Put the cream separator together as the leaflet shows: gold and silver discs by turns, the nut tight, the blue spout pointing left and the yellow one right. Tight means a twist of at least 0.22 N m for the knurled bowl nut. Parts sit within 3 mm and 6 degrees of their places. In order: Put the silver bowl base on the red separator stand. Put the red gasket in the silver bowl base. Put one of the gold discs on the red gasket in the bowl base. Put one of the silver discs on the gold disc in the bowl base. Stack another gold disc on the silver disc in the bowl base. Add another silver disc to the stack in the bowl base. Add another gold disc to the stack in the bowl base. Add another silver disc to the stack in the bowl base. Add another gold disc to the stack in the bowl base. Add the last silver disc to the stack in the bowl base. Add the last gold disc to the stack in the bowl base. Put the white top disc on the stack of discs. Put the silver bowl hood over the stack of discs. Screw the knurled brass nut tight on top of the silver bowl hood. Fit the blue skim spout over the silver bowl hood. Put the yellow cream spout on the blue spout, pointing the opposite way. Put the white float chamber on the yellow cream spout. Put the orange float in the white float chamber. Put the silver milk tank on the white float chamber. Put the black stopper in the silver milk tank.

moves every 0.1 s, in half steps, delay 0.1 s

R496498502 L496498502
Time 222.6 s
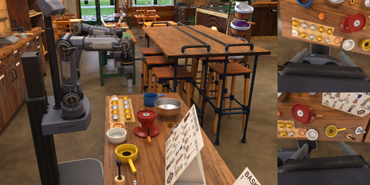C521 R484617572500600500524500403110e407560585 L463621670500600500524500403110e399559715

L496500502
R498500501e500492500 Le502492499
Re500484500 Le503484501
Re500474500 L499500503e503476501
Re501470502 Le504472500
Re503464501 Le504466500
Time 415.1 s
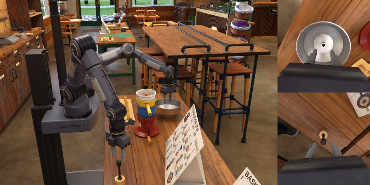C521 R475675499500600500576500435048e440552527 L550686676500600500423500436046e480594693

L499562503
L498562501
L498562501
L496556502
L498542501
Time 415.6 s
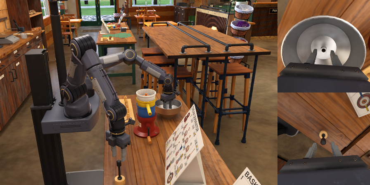C521 R475675499500600500576500435048e440552527 L550701676500600500423500436046e482604693

L498526501500500500460
L498512501500500500460
L498504501500500500460
hold
L498498501500500500467
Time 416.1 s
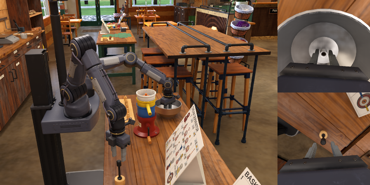C521 R475675499500600500576500435048e440552527 L550707677500600500423500436026e483609692

hold
L498494501
L498482501
L498464501
L497432499
L494400496
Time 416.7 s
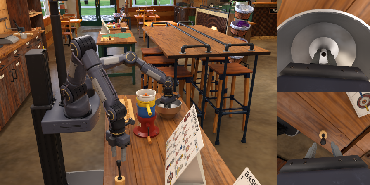C521 R475675499500600500576500435048e440552527 L550704677500600500423500436023e483607692

L490376489
L485364483
L478362473
L470362463
L461370450500498500500
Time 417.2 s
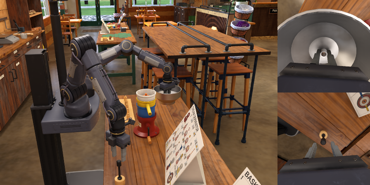C521 R475675499500600500576500435048e440552527 L547674673500600500423500436023e477586693

L455374441e462428489
L449384433e462434485
L443392425
L437404417498498501500
L431414409
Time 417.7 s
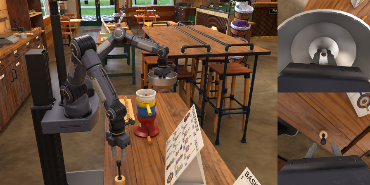C521 R475675499500600500576500435048e440552527 L536644657500600500424501435023e467566689

L424436403
L419456397
L421478402
L431492413
L445506435
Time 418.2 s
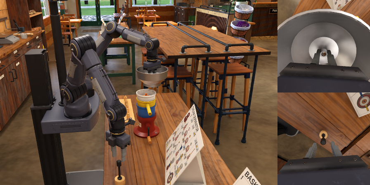C521 R475675499500600500576500435048e440552527 L518630632500600500425500434023e458555680

L460512452
L479518479
L490520493
L496514502
hold
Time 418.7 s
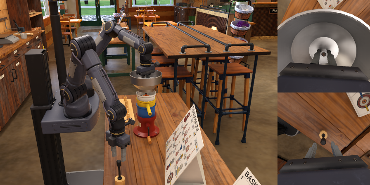C521 R475675499500600500576500435048e440552527 L509634621500600500425500434023e457554676

hold
hold
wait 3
L499504503
L499510503
L499516503
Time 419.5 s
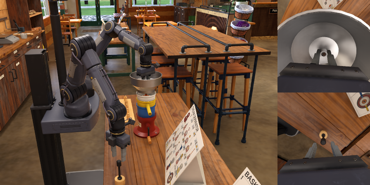C521 R475675499500600500576500435048e440552527 L510635621500600500425500434023e457554676

L498516501
L498516501
L497514504
L497508504
hold
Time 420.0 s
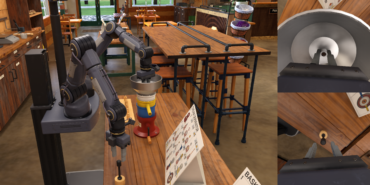C521 R475675499500600500576500435048e440552527 L510640621500600500425500434023e459555675

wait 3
R496508502 L498500501500502500521
R495520504
R495536504 L498500501500500500500
R497544504
R498540501
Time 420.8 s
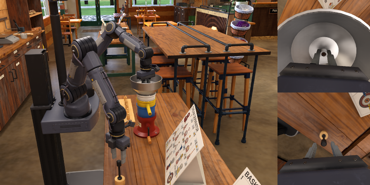C521 R475679499500600500576500435048e442554526 L510640621500600500424500435023e459556675

R500524500500500500460
R498510501500500500460
R497502504500500500460
hold
R498496501500500500460
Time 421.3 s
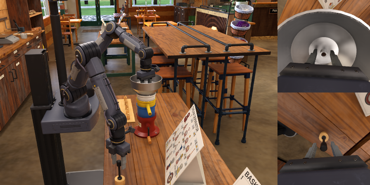C521 R475685499500600501576500435043e445558523 L510640621500600500424500434044e459556675

R498498501500500500472
hold
hold
R498496501
R498484501
R498468501 L496496502
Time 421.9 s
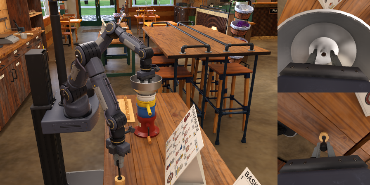C521 R475685499500600501576500435021e445558523 L510640621500600500424500434044e459556675

R499446503 L497484504
R499426507 L497468504
R503404516 L497444504
R506388528 L492422506
R511382548 L476410520
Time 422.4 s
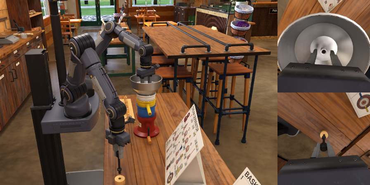C521 R475670500500600500576500435021e437549530 L510634621500600500424500434044e457554676

R516382563 L458406537500498500500
R520390577500500500500 L433422560500496500500
R522394585 L414442575500496500540
R525400592 L399474587500496500540
R526406594 L397504587500498500540
